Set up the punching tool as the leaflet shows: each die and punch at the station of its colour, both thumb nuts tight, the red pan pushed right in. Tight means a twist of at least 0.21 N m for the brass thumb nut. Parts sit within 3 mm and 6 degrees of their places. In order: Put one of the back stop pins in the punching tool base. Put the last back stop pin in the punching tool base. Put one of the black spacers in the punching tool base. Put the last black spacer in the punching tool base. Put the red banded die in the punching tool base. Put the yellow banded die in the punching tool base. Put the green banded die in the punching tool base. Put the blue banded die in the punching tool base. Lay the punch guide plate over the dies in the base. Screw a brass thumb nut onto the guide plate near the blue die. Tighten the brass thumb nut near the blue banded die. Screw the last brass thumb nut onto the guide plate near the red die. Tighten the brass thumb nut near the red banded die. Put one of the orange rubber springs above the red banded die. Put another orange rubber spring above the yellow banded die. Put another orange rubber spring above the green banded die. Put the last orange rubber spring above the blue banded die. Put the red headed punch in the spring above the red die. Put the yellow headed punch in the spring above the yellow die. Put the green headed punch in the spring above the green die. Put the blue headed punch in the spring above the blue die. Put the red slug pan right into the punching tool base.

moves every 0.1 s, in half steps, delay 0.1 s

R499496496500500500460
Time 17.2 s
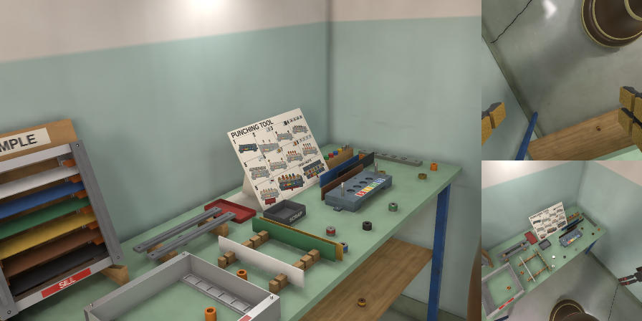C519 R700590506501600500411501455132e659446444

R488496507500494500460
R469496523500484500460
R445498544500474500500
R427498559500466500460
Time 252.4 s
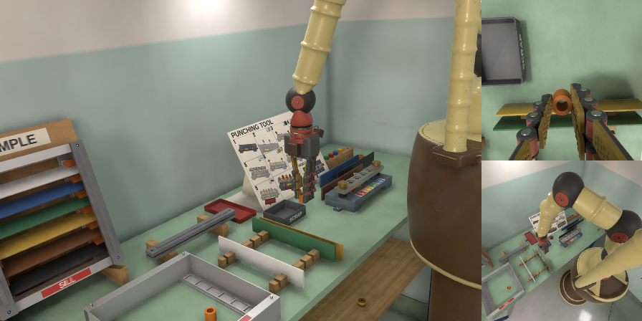C519 R536631553500600500574500432024e577466540

R574496582
R576498581
R575498579
R573496580
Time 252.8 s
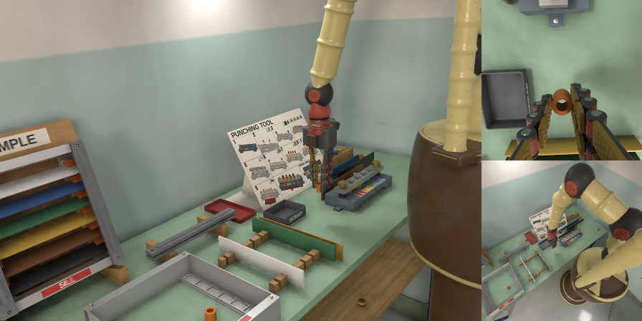C519 R552631570500600499574500432024e585464552

R574496582
R574498582
R574498582500502500500
R573498580
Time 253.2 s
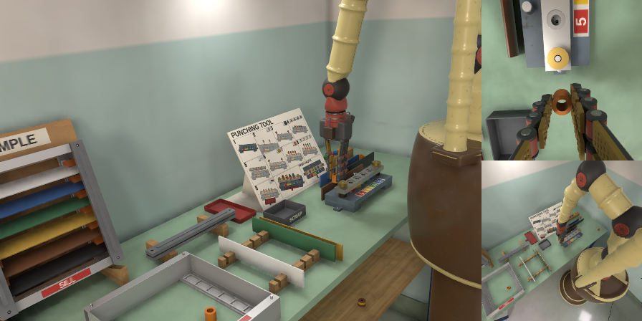C519 R567631588500600500574500432024e595464564

R567500573502500499500
R556504562
R533516539
R512528513
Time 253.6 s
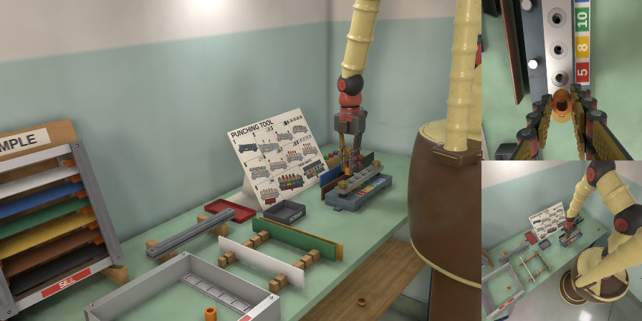C519 R582632604499600499573500432024e604465574

R502528499
R500518500
R502508501
R506504498
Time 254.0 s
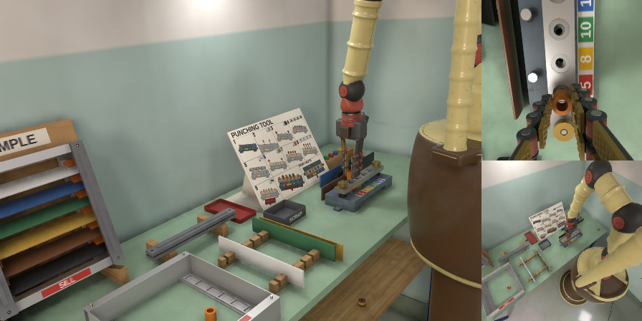C519 R583638606500600500573500432024e603469578

R504502499
hold
hold
hold
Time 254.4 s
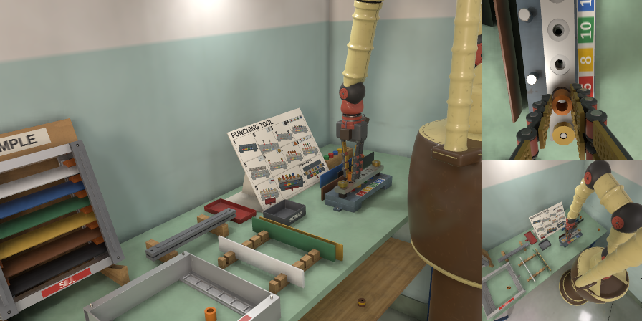C519 R583639606500600500573500432024e603470578

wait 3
R504502499
R504508499
R504510499
R502508501
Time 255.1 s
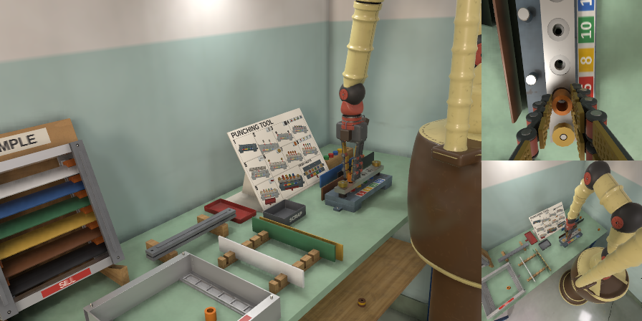C519 R583640605500600500573500432024e602471579

hold
hold
hold
R503498497500500500517
hold
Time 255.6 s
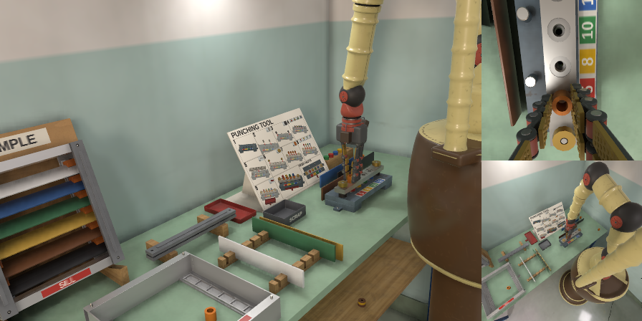C519 R583642606500600500573500432024e602472579

hold
R502498499
hold
hold
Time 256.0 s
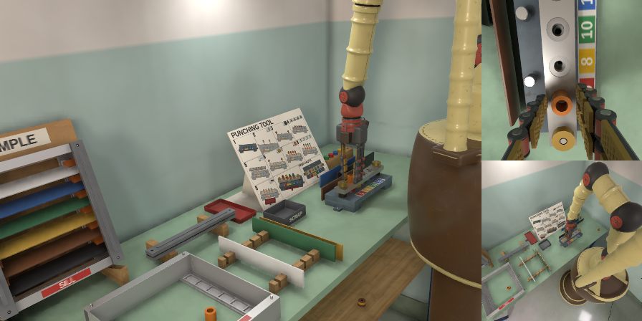C519 R583642606500600500573500432040e602473579

hold
hold
R502472499
R498450494
R482446472
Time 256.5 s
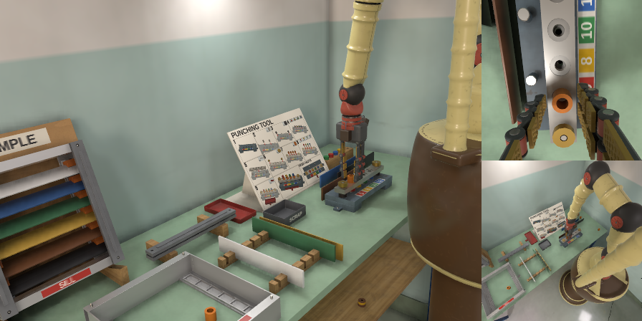C519 R583638606500600500573500432041e602471579

R462460442
R444476424
R437490418
R435498414
